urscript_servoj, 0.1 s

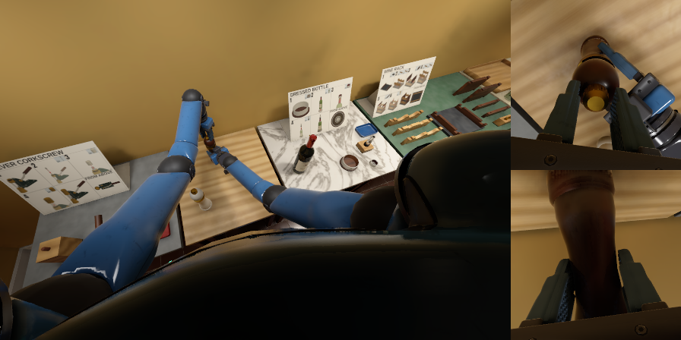R joints -26 25 46 -2 -11 3, 685 74 95, 79 37 -50, -42 91 1, 46. L joints -13 50 45 0 -95 157, 686 74 219, 0 0 -100, -60 -80 0, 34. Torso joints 830. Base. Camera 92 -17 897, 45 -12 -88, -26 -97 0
servoj([-0.4496, 0.4392, 0.8075, -0.0356, -0.1945, 0.0454]) # right
rq_move(129) # right
servoj([-0.2287, 0.8779, 0.7825, 0.0023, -1.6593, 2.7316]) # left
rq_move(163) # left
set_torso([0.830])
set_base([0.000, 0.000, 0.0000])

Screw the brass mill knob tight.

servoj([-0.4493, 0.4413, 0.7995, -0.0363, -0.1928, 0.0453]) # right
rq_move(155) # right
servoj([-0.2286, 0.8791, 0.7799, 0.0023, -1.6577, 2.9019]) # left
rq_move(248) # left
set_base([0.000, 0.000, -0.0001])
